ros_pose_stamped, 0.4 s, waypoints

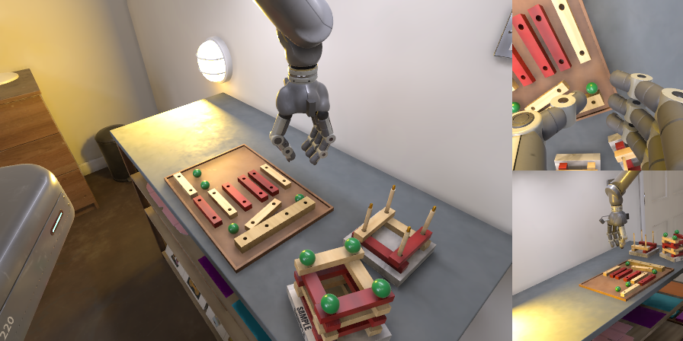R 566 370 140, 0 -1 -100, 100 -1 0, 25, tips 0 -26 176, 30 23 178, 0 23 179, -30 23 178. Base. Camera 366 -195 531, 12 79 -60, 98 -20 -6
pose: {position: {x: 0.5664, y: 0.3702, z: 0.1396}, orientation: {x: 0.711, y: 0.704, z: -0.002, w: 0.004}}
gripper: {position: 0.0255}
thumb: {thumb_x: 0.0000, thumb_y: -0.0255, thumb_z: 0.1763}
index: {index_x: 0.0303, index_y: 0.0226, index_z: 0.1784}
middle: {middle_x: 0.0000, middle_y: 0.0232, middle_z: 0.1788}
ring: {ring_x: -0.0303, ring_y: 0.0233, ring_z: 0.1785}
base: {forward: 0.0000, left: 0.0000, turn_left: 0.000}

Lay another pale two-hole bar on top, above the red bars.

pose: {position: {x: 0.5211, y: 0.4474, z: 0.0795}, orientation: {x: 0.541, y: 0.841, z: 0.000, w: 0.002}}
gripper: {position: 0.0257}
thumb: {thumb_x: 0.0000, thumb_y: -0.0260, thumb_z: 0.1763}
index: {index_x: 0.0303, index_y: 0.0225, index_z: 0.1783}
middle: {middle_x: 0.0000, middle_y: 0.0233, middle_z: 0.1787}
ring: {ring_x: -0.0303, ring_y: 0.0234, ring_z: 0.1784}
